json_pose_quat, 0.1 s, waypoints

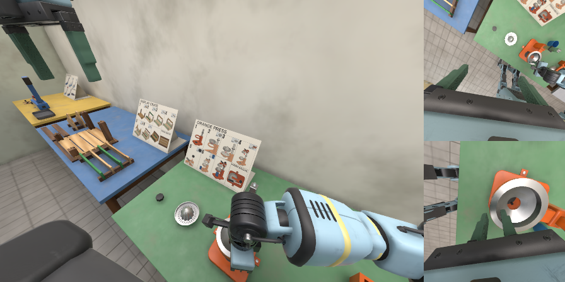R 342 25 159, 0 1 -100, 96 27 0, 28. L 347 400 607, 1 -1 -100, 15 -99 2, 110. Base. Camera 176 33 652, 77 31 -56, 38 -93 0
{"right": {"position": [0.342, 0.025, 0.159], "rotation": [0.004, -0.603, -0.798, -0.003], "gripper": 0.028}, "left": {"position": [0.347, 0.400, 0.607], "rotation": [0.008, 0.997, 0.076, 0.006], "gripper": 0.110}, "base": [0.000, 0.000, 0.000]}

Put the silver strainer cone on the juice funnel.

{"right": {"rotation": [0.003, -0.603, -0.798, -0.003]}, "left": {"position": [0.341, 0.419, 0.594], "rotation": [0.015, 0.992, 0.125, 0.004]}, "base": [-0.001, 0.000, 0.000]}
